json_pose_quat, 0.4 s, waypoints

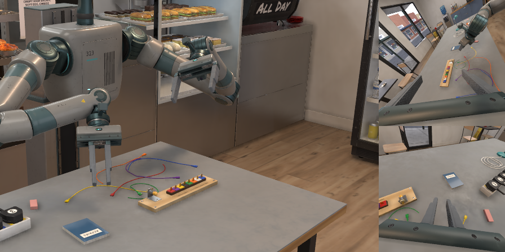R 529 -423 69, 53 -50 -69, -69 -72 -1, 28. L 543 -2 244, 42 -80 -42, -89 -27 -37, 128. Camera 1578 -1515 727, -54 78 -31, 82 58 3
{"right": {"position": [0.529, -0.423, 0.069], "rotation": [0.142, 0.851, -0.347, 0.367], "gripper": 0.028}, "left": {"position": [0.543, -0.002, 0.244], "rotation": [0.175, 0.616, -0.576, 0.508], "gripper": 0.128}}

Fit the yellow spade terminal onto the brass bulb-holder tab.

{"right": {"position": [0.475, -0.469, 0.058], "rotation": [0.199, 0.792, -0.469, 0.337]}}
